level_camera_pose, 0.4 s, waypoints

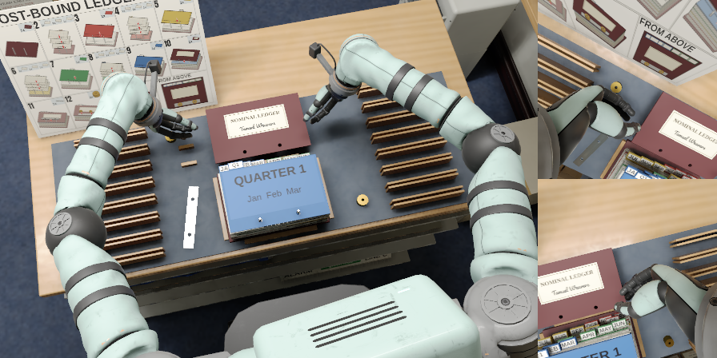R 98 1038 503, -64 60 -49, 42 80 43, 13, tips 12 26 105, 17 52 105, 3 52 105. L -163 1051 478, 85 53 -3, 53 -85 -2, 13, tips 13 -27 105, 17 -52 105, 4 -53 106. Base. Camera 1132, 1 95 33, 100 -1 0
R524760376436560451542580543013t500500500i500500500m500500500 L459763370585553497553415498013t500500500i500500500m500500500 B500500500

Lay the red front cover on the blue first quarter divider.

R532763385424553463548585523013 Lt500501500
